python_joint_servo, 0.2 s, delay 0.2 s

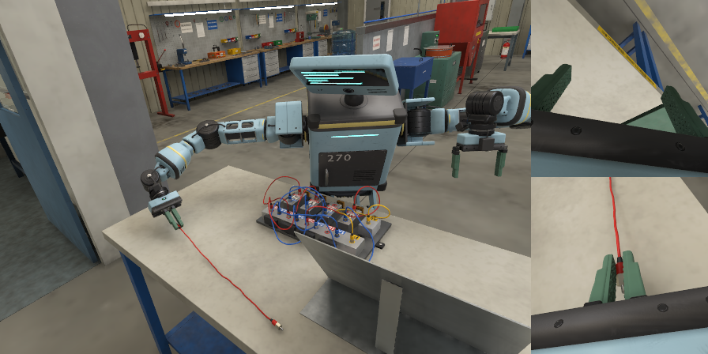R joints 67 94 -65 62 -19 71 -101, 416 -647 57, 55 59 -59, 74 -67 1, 10. L joints 138 77 -85 132 -77 100 -124, 372 336 207, 19 0 -98, 0 100 0, 110. Torso joints 419. Base. Camera 1287 -168 686, -88 -14 -45, -11 99 -10
right.servo_j([1.166, 1.633, -1.137, 1.083, -0.328, 1.242, -1.770])
right.gripper.move(0.010)
left.servo_j([2.412, 1.342, -1.486, 2.304, -1.348, 1.751, -2.159])
left.gripper.move(0.110)
torso.move(0.419)
base.move(0.000, 0.000, 0.000)

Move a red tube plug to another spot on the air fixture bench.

right.servo_j([1.102, 1.597, -1.211, 0.803, -0.206, 1.446, -1.946])
right.gripper.move(0.000)
